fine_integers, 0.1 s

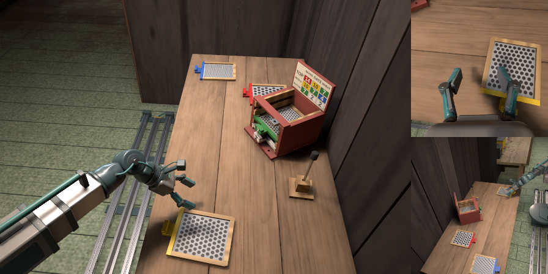R 511 504 84, 70 10 -71, 14 -99 0, 70. Base. Camera 618 -25 868, -8 71 -70, 99 11 -1
51117,50367,8430,-28447,-2043,-11792,6967,0,0,0

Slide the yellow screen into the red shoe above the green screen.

48971,48658,8238,-28735,-1259,-11767,6968,-4,18,0
